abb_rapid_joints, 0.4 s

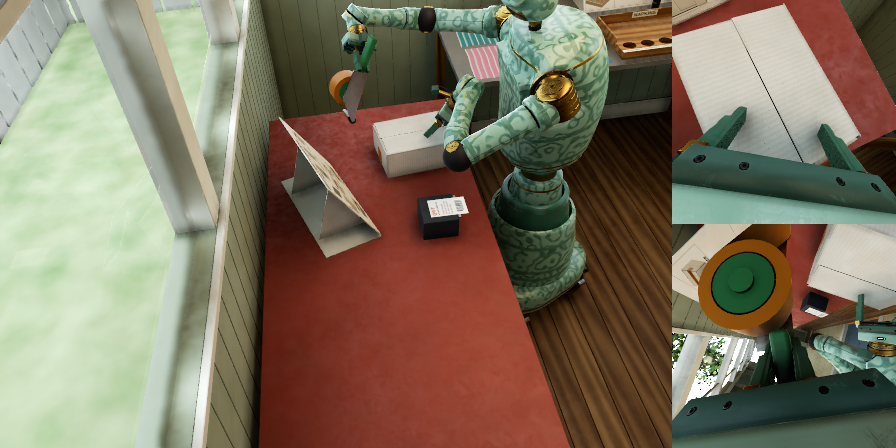R joints 88 37 -58 66 156 -97 114, 600 -146 323, -1 88 -47, -84 -27 -48, 22. L joints 74 11 -88 128 72 -118 117, 374 -60 120, 51 -30 -81, -51 -86 0, 100. Torso joints 292. Base. Camera 676 1646 1353, 4 -72 -70, -99 5 -11
T_ROB_R: MoveAbsJ [88.5,37.5,-58.4,66.0,156.3,-96.9,113.9], vmax, fine, tool0;
T_ROB_R: g_MoveTo 21.9;
T_ROB_L: MoveAbsJ [73.6,11.0,-88.4,127.6,71.7,-118.2,116.9], vmax, fine, tool0;
T_ROB_L: g_MoveTo 100.1;
Set_torso [292.3];
Set_base [0.0,0.0,0.0];

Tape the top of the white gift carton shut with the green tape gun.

T_ROB_R: MoveAbsJ [88.5,37.5,-58.2,66.0,156.3,-96.8,113.6], vmax, fine, tool0;
T_ROB_R: g_MoveTo 11.8;
T_ROB_L: MoveAbsJ [73.6,7.8,-88.4,123.3,72.1,-118.1,116.9], vmax, fine, tool0;
T_ROB_L: g_MoveTo 100.2;
Set_base [-3.6,23.0,-1.2];
